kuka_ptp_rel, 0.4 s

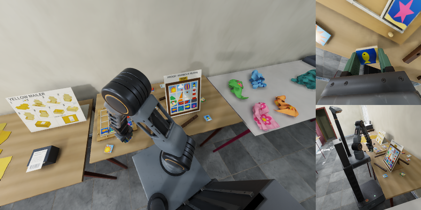R joints -35 29 132 1 19 9, 329 188 58, 0 0 -100, 43 -90 0, 48. Torso joints 584. Base. Camera 5 130 753, 53 -29 -80, -48 -88 0

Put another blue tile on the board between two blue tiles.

PTP_REL {A1 2.01, A2 1.17, A3 -5.29, A4 -0.54, A5 3.94, A6 30.65}
GRIP(43.4)
